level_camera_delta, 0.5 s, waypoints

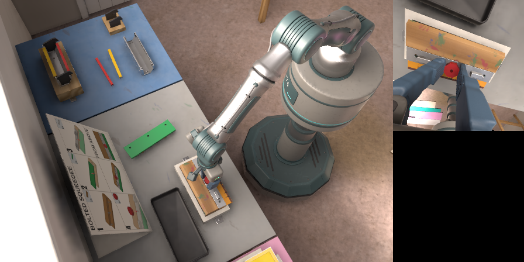R 48 1199 458, 0 100 0, -48 0 88, 28. Base. Camera 2111, 1 88 47, 100 -1 0

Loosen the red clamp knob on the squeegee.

R499501500499500500514 B500500500
